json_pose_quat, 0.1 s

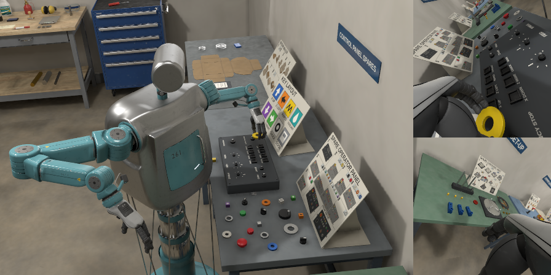R 308 -417 319, 0 0 -100, 100 0 0, 96, tips 15 -12 123, 21 106 124, 4 106 125. L 51 594 103, 0 0 -100, -91 41 0, 50, tips 14 -13 125, 24 -77 125, 7 -78 125. Base. Camera 1179 -1004 1304, -58 62 -53, 76 65 -6
{"right": {"position": [0.308, -0.417, 0.319], "rotation": [0.001, -0.707, -0.707, 0.000], "gripper": 0.096, "thumb": [0.015, -0.012, 0.123], "index": [0.021, 0.106, 0.124], "middle": [0.004, 0.106, 0.125]}, "left": {"position": [0.051, 0.594, 0.103], "rotation": [0.001, -0.544, 0.839, 0.001], "gripper": 0.050, "thumb": [0.014, -0.013, 0.125], "index": [0.024, -0.077, 0.125], "middle": [0.007, -0.078, 0.125]}, "base": [0.000, 0.000, 0.000]}

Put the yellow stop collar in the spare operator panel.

{"left": {"position": [0.023, 0.597, 0.095], "rotation": [-0.001, -0.509, 0.861, 0.002], "gripper": 0.035, "thumb": [0.014, -0.019, 0.124], "index": [0.024, -0.074, 0.125], "middle": [0.007, -0.075, 0.125]}}
